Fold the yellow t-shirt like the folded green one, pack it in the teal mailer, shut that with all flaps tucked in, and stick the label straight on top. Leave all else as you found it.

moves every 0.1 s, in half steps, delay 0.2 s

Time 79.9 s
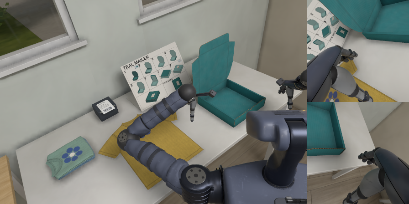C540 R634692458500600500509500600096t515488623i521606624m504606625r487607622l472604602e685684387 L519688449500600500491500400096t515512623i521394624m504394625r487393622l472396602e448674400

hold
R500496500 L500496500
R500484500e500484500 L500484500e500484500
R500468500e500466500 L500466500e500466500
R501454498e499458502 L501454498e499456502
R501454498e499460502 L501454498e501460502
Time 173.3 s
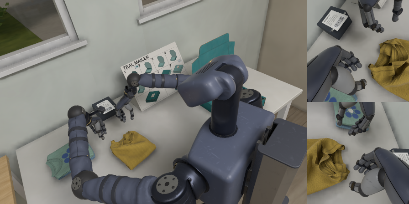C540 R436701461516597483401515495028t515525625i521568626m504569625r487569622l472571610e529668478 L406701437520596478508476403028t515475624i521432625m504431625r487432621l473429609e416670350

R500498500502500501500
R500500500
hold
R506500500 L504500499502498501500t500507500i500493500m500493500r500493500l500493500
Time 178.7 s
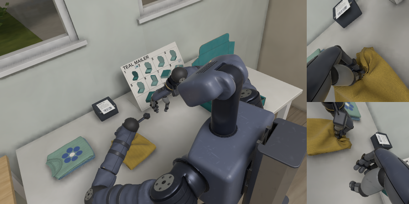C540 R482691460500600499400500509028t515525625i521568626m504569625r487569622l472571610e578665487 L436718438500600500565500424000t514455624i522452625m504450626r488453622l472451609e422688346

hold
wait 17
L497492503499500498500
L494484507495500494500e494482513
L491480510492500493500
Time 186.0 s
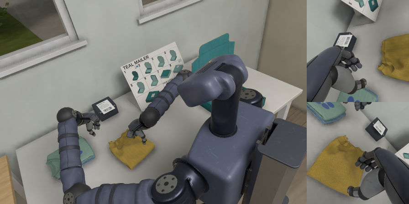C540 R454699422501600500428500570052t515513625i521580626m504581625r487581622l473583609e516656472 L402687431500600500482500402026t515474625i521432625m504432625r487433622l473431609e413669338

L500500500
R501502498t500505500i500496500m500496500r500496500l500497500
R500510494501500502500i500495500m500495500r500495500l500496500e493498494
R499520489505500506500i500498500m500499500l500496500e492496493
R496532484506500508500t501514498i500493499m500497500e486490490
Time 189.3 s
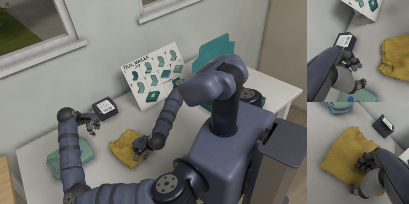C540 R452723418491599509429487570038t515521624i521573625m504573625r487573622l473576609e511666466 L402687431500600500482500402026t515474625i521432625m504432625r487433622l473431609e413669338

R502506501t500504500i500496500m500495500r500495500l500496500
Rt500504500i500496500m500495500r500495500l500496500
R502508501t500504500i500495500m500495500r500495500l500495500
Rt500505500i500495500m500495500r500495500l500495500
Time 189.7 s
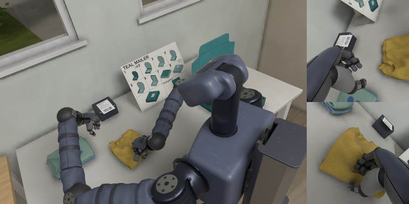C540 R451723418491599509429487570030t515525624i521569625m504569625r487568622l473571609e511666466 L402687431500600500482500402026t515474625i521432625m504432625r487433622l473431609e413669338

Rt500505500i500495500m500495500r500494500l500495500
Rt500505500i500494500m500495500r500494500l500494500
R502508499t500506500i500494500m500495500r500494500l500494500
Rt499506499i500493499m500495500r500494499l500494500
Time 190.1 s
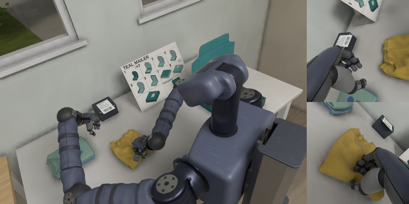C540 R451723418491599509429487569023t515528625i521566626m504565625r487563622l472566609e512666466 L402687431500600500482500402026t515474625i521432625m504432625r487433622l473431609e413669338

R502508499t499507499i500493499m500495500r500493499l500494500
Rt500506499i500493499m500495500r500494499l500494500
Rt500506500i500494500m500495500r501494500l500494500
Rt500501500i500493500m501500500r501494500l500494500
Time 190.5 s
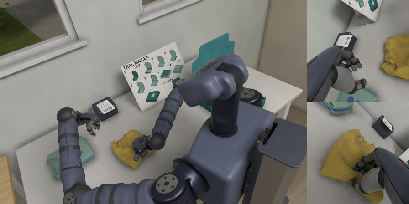C540 R451723418491599509429487570012t515533625i521560626m504560625r487556622l472557610e511665466 L402687431500600500482500402026t515474625i521432625m504432625r487433622l473431609e413669338

R504508499t501515495i499491497m501496498r501498500l501499500
Rt503532486i499482492m501490496r500497499l501500499
Rt506543477i498476488m500487495r501492496
Rt506541477r501492496
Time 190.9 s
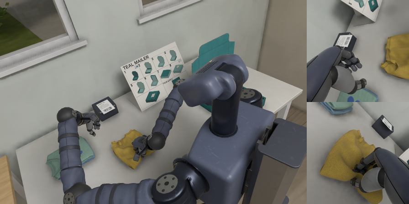C540 R451723418491599509429487569006t515536624i521555626m504558625r488553623l473552610e511665466 L402687431500600500482500402026t515474625i521432625m504432625r487433622l473431609e413669338

Rt505540477m501488495
Ri497477488
Rt505540477i497476488l500499500
Rm500487494
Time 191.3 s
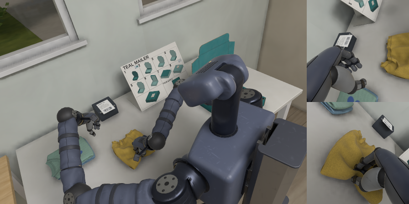C540 R452723418491599509429487569002t516539624i522555626m504557625r487550621l473552609e512665466 L402687431500600500482500402026t515474625i521432625m504432625r487433622l473431609e413669338

R500506500
hold
R501508502r501496498
hold
R502508501
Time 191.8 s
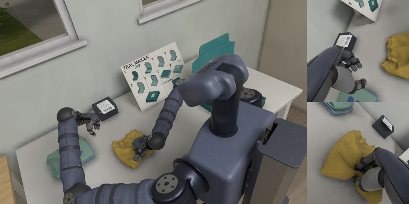C540 R451723418491599509429487569002t516539624i522555626m503556625r487550621l473551609e511665466 L402687431500600500482500402026t515474625i521432625m504432625r487433622l473431609e413669338

hold
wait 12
R499496504497500497500 L493498496
R496484507495500494500 L486494490
R493470510493500494500 L482490484500498500500
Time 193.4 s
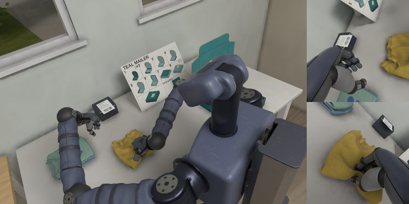C540 R452723418491599509429487569002t516539624i522555626m503556625r488550621l473551609e512665466 L402687431500600500482500402026t515474625i521432625m504432625r487433622l473431609e413669338

R490456512492500491500 L481490480
R489446516492500491500 L484488477
R487440517492500491500 L485486473500498500500
R486434521493500494500e507456512 L491482468
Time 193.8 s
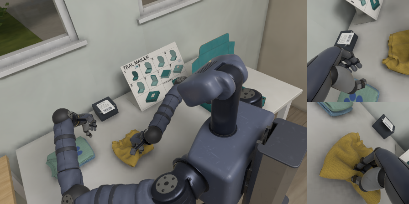C540 R450716419496600504429494570002t516539624i522555626m503556625r488549621l473551609e513662468 L398685428500600500483500401026t515474625i521432625m504432625r487433622l473431609e412668336

R485428525497498497500 L497482462500498500500
R481422528 L506480450500496500500
R481418530500498500500 L515480440
R486416527500496500500 L523482434500498500500
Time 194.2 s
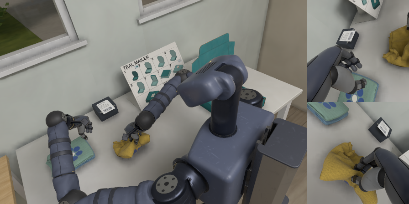C540 R447702424500600499428501569002t516539624i522555626m503556625r488549621l473551609e515653471 L396682421500600500485500401026t515474625i521432625m504432625r487433622l473431609e411667330

R491416522500496500500 L532484432498496499500
R504418514500494500500e513452506 L540488433
R522418504500492500500e519450507 L546494434501498498500
R543422496500490500500 L551496433501496498500
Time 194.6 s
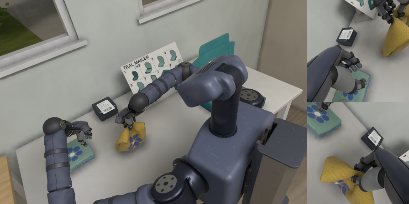C540 R444686429501600499426501568001t516539624i522555626m503556625r488549620l473551609e517645473 L400678409499600501487500401026t515474625i521432625m504432625r487433622l473431609e411668316

R559428492500490500500e537452515 L552496434
R563444491500490500500e546444515 L548496441498498499500
R563458491500490500500e544458515 L542496450498496499500
R560472493501488498500 L535496458
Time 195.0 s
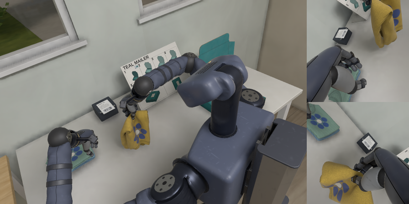C540 R452667430500600499422501562001t516539624i522555626m503556625r488548620l473551609e523634475 L412676392500600501490501401026t515474625i521432625m504432625r487433622l473431609e414667300

R556480493501488498500e540480514 L528496467501498498500
R552488492498490499500i497475488e547470511 L524496474
R550490494498492499500e543478510 L521496479498498499500
R543494494501494498500e530492511 L515498484
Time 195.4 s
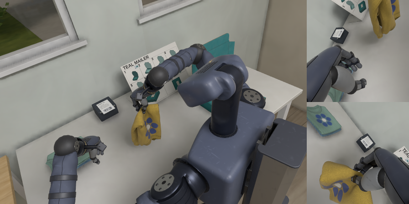C540 R465660428500600500417500555001t517540624i522555626m503556625r488548620l473551609e532627479 L420675382500600500492500400026t515474625i521432625m504432625r487433622l473431609e418664288

R533498495501494498500 L510498488
R518498497
L501500498
hold
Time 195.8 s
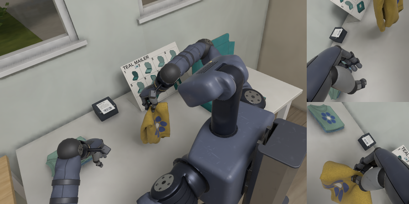C540 R474658426500600500414500551001t517540624i521556626m502556625r488548620l473551609e540624481 L423675379500600500493500400026t515474625i521432625m504432625r487433622l473431609e420662284

hold
hold
R500500500
hold
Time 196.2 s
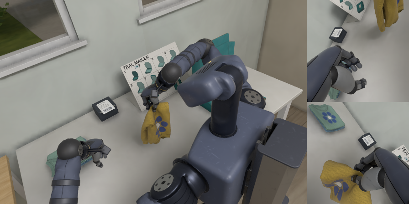C540 R476658426501600500413501550001t517540624i521556626m502556625r488548620l473551609e540624481 L423675378500600500493500400026t515474625i521432625m504432625r487433622l473431609e420662284

B497500494
B489500482
B480501467
R509498498 L509496498 B473501453
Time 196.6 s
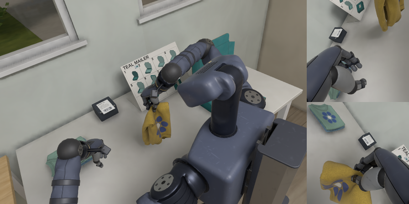C540 R476658426501600500414501551001t517540624i521556626m502556625r488548620l473551609e541624481 L424675379500600499492499400026t515474625i521432625m504432625r487433622l473431609e420662284

L508496500 B466502443
B461502435
B458503430
R501498498 B457503428
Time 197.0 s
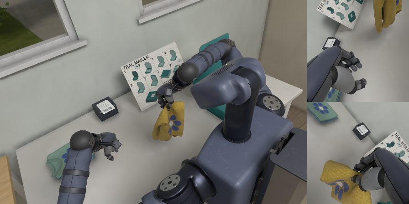C540 R495658427501600500421501561001t517540624i521556626m502556625r488548620l473551609e566624472 L436675386500600499479499402026t515474625i521432625m504432625r487433622l473431609e420662293

Rt505539477 B457503431
B460502436
B464502442
B471502451
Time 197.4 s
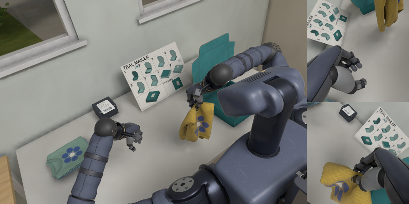C540 R525658421501600499436501577001t516540624i521556626m502556625r488548620l473551609e604624450 L459675394500600499458499409026t515474625i521432625m504432625r487433622l473431609e422662307

B478501464
B486501480
R495500503 L496502501 B495500492
R494500500 B500500494
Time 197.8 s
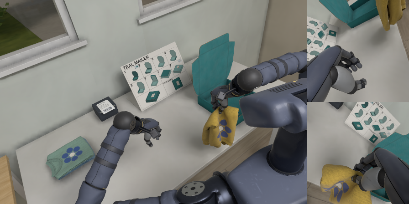C540 R545658413500600500449501586001t516541624i522556626m502556625r488548620l473551609e627624429 L475674397499600500445499416026t515474625i521432625m504432625r487433622l473431609e426662317

B501500488
B500500479
R506498500 B500500470
B500500462
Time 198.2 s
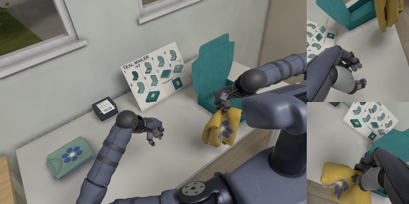C540 R546658413501600499451501587001t516541623i522556626m502556625r488548620l473551609e630624426 L477675398500600500443500418026t515474625i521432625m504432625r487433622l473431609e426662319

B500500456
B500500450
L502500501 B500500443
B500500437
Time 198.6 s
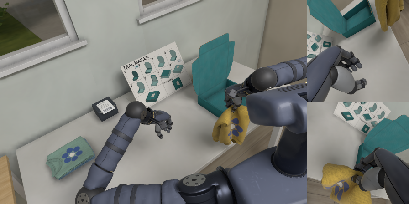C540 R558658414501600499461501592001t516541623i522556626m502556625r488548620l473551609e642624419 L487675407500600500434500425026t515474625i521432625m504432625r487433622l473431609e427662334

R504500499499502502500 B500500432
B500500428
R500500500500500500500 B500500425
B500500422
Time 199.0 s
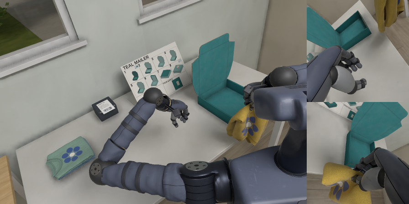C540 R577658414500600499480501598001t516541623i522556626m502556625r488548620l473551609e661624402 L506675421500600500421499439026t515474625i521432625m504432625r487433622l473431609e433662361

L502500501 B500500420
B500500419
B500500419
R501498498 B500500419
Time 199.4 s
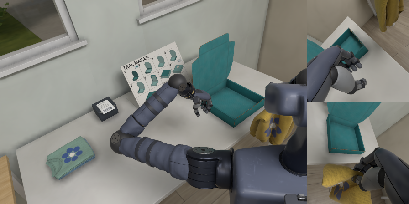C540 R600658409500600499504501600000t516541623i522556626m502556625r488548620l473551609e679624377 L533675432500600500409499459026t515474625i521432625m504432625r487433622l473431609e448662391

B500500421
B500500423
L498498499 B500500427
Rl500499500 B500500431
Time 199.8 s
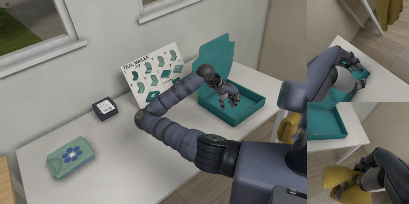C540 R619658399499600499526501597000t515541623i522556626m502557625r488548620l473551609e690624348 L559675437499600500402499480026t515474625i521432625m504432625r487433622l473431609e471662418

L498500499501500498500 B500500436
B500501441
B500501447
B500501453
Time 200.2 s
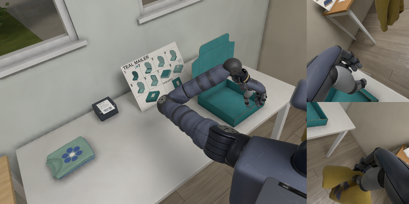C540 R638658384499600499548501588000t515541623i522556626m502557626r488548620l473550609e694624320 L589675435500600500400500505026t515474625i521432625m504432625r487433622l473431609e494662436

R499500502 B500501461
B500501469
L498500501 B500501476
B500501484
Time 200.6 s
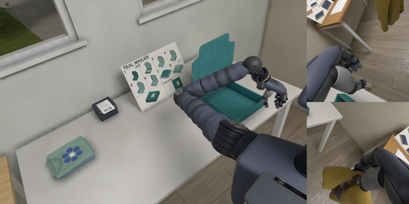C540 R647658373499600500561501579000t515541623i522556626m502557626r488548620l473550609e694624302 L606675430500600500402500519026t515474625i521432625m504432625r487433622l473431609e512662446

R498500501 L498498501 B500501493
B505501499
B515501500
B528500498
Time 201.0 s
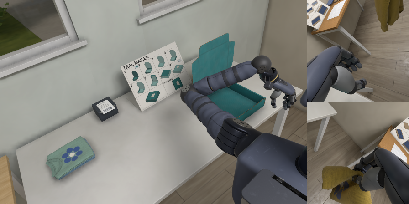C540 R650658368499600500565501576000t514541623i522556626m502557626r488548620l473550609e693624295 L612675428500600500403500525026t515474625i521432625m504432625r487433622l473431609e519662448

B540500495
B549500495
B556500496
B560500496
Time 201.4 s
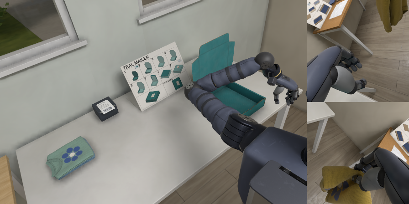C540 R655658374500600500564500577000t514541623i522556626m502557626r488548620l473550609e702624303 L617674434501600500403501524026t515474625i521432625m504432625r487433622l473431609e527661455

B561500496
B559499496
B553499496
B545499498
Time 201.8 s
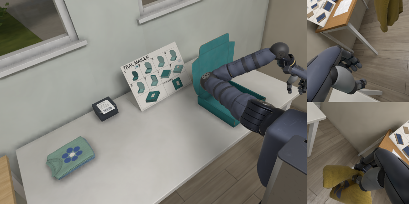C540 R679658392499600499565501576000t514541623i522556626m502557626r488548620l473550609e722624319 L641675452500600500403500524026t515474625i521432625m504432625r487433622l473431609e548662471

B535499499
B523499500
L495498496 B510500501
B502500507
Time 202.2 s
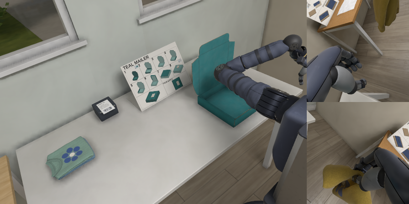C540 R695658403499600499565501576000t514541623i522556626m502557626r488548620l473550609e738624330 L657675463500600500403500525026t515474625i521432625m504432625r487433622l473431609e565662484

B501500518
B503500531
B504500542
R500500506 L501502504 B505500552
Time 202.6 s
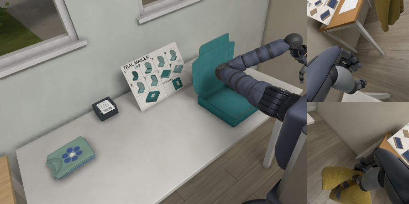C540 R697658406499600500564501577000t514541623i522556626m502557626r488548620l473550609e740624334 L658674466500600500403500523026t515474625i521432625m504432625r487433622l473431609e565662485

B506500560
Rt506538477 L496498499500498500500 B506500566
B507500571
R500500500500498500500 L498500499 B507500575
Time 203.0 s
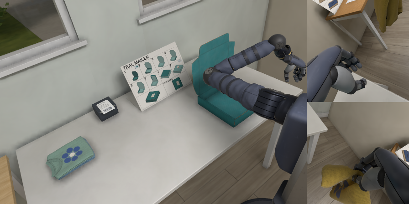C540 R689658421499600499551501586000t515541623i522556626m502557626r488548620l473550609e743624356 L642675473500600500400500508026t515474625i521432625m504432625r487433622l473431609e547661477

B508500576
B508500575
B507500571
B506500566
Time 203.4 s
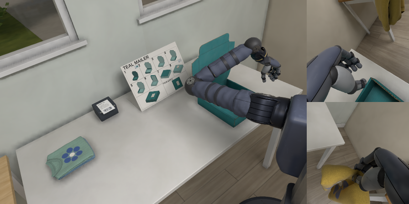C540 R676658436499600499533501594000t515541623i522556626m502557626r488548620l473550609e742624387 L619675478500600500401500488026t515474625i521432625m504432625r487433622l473431609e523661461

B506500559
B505500550
L502500501 B504500540
Rt505538477 B503500528
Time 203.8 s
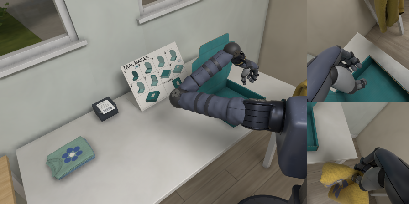C540 R659658449500600499512501599000t516541623i522556626m502556625r488548620l473550609e734624414 L595675478500600500406500467026t515474625i521432625m504432625r487433622l473431609e505661442

L502500499 B502500516
R505500497500502500500 L504500499500502500500 B501500507
B503500509
B507500521
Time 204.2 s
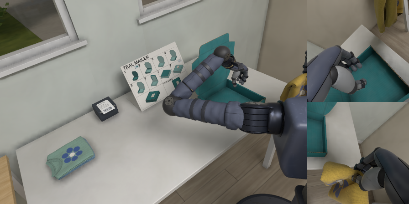C540 R649658455500600499500501600000t516542623i522557627m502556625r488547620l473550609e729624426 L582675477500600500410500456026t515474625i521432625m504432625r487433622l473431609e498661432

R497500503 L498500501 B512500535
R494500505 B516500546
B519501556
R498500501500498500500 L498500501500498500500 B521501565
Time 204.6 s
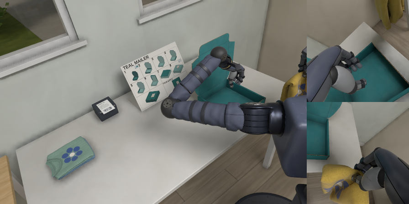C540 R645658459500600499495501600000t516542623i522557627m502556625r488547620l473550609e726624435 L576674477500600500412500452026t515474625i521432625m504432625r487433622l473431609e495662428

R498498499 B523501570
L499500498 B524502574
B525502576
Ri497473487 B525502573
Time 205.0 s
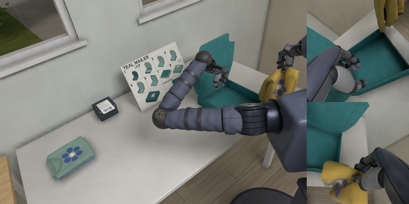C540 R627658472500600499476501597000t517542623i522557627m502556625r488547620l473550609e711624463 L556675476500600500424500435026t515474625i521432625m504432625r487433622l473431609e485661412

B523502569
B521501565
B519501556
B516501547
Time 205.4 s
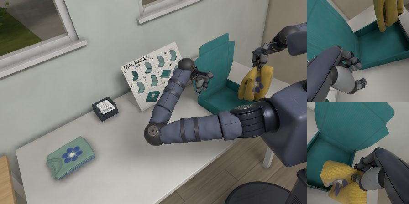C540 R605658481500600499457501590000t517542623i522557627m502556625r488547619l473550609e687624492 L535675470500600500438500421026t515474625i521432625m504432625r487433622l473431609e478661391

Rm502488494 B512501536
R502500499 L502498501 B508500523
L504498501 B504500510
R506498500
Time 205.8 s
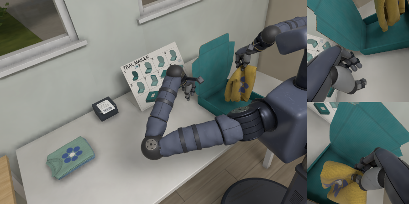C540 R585658485501600499442501581000t518542623i522557627m502555625r488547619l473550609e667624508 L518675462500600500453500412026t515474625i521432625m504432625r487433622l473431609e477661377

hold
hold
L500500500500502500500
hold
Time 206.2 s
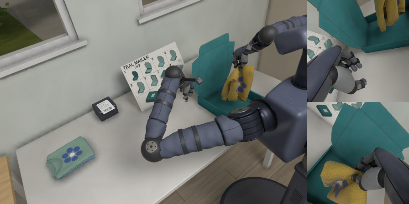C540 R584658485500600499440501580000t518542623i522557627m502555625r488546619l473550609e665624510 L517675461500600500455500411026t515474625i521432625m504432625r487433622l473431609e476662376

hold
hold
hold
hold
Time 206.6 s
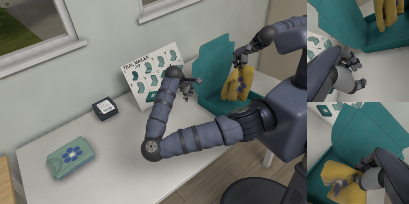C540 R584658485500600499440501580000t518542623i522557627m502555625r488546619l473550609e665624509 L517675461500600500454500411026t515474625i521432625m504432625r487433622l473431609e476662376

hold
hold
hold
hold
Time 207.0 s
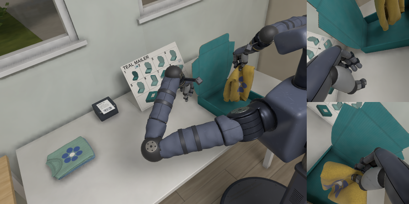C540 R584658485500600499440501580000t518542623i522557627m502555625r488546619l473550609e665624509 L517675461500600500454500411026t515474625i521432625m504432625r487433622l473431609e476662376

hold
hold
hold
hold
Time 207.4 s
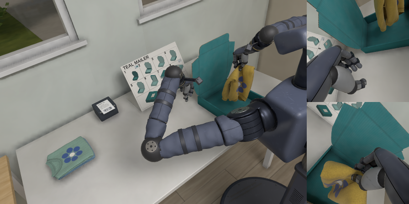C540 R584658485500600499440501580000t518542623i522557627m502555625r488546619l473550609e665624509 L517675461500600500454500411026t515474625i521432625m504432625r487433622l473431609e476662376

hold
hold
hold
hold
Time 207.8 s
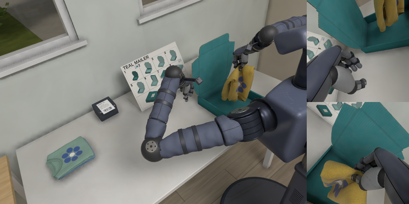C540 R584658485500600499440501580000t518542623i522557627m502555625r488546619l473550609e665624509 L517675461500600500454500411026t515474625i521432625m504432625r487433622l473431609e476662376

hold
hold
hold
hold
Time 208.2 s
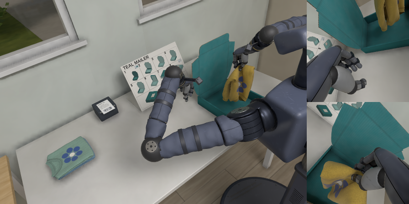C540 R584658485500600499440501580000t518542623i522557627m502555625r488546619l473550609e665624509 L517675461500600500454500411026t515474625i521432625m504432625r487433622l473431609e476662376

R510496488497500497500
R519494478493502494500
R523494471490502493500
R524494467488502492500e509478492
